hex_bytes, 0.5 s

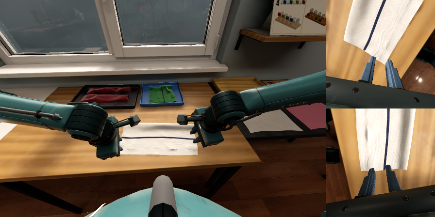R 119 377 271, -13 95 30, -22 -32 92, 24. L -158 380 239, -2 94 34, 22 34 -91, 24. Base. Head 0 41. Camera 447, 0 66 75, 100 0 0

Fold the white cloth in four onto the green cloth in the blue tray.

7ED9737C098A7E4534C8C88E82E7597267AC512C85800800800800800
